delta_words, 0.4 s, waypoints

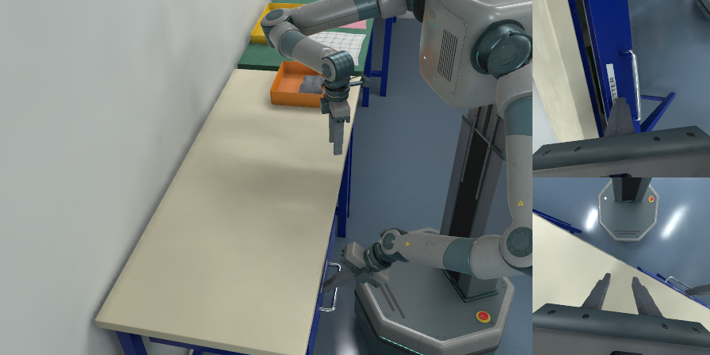R 142 977 1293, 0 100 0, 12 0 -99, 50. L 91 1186 938, -65 75 15, 73 66 -16, 0. Base. Camera 1949, -4 64 76, 100 6 0

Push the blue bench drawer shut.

R right 0 L left 12 up 1 away 1 tipaway 0 B500500500
